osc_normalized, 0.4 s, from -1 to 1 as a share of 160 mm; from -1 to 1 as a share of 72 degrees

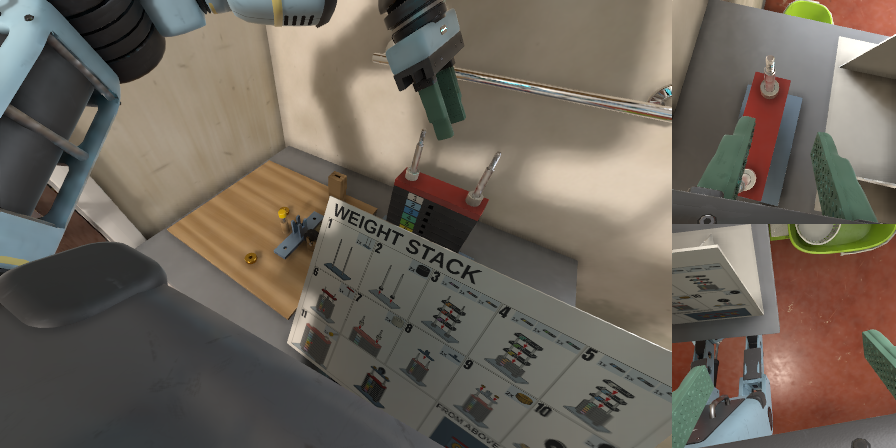R 279 -292 368, 0 0 -100, 0 -100 0, 110. L 557 50 344, -3 -56 -83, -99 13 -6, 43. Base. Head 27 48. Camera 173 35 515, 60 30 -74, 45 -89 0

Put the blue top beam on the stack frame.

[0.000, 0.000, 0.000, 0.000, 0.000, 0.000, -1.00, -0.093, 0.558, -0.239, 0.088, -0.006, -0.395, 0.23, 0.000, 0.000, 0.000, 0.000, 0.000]
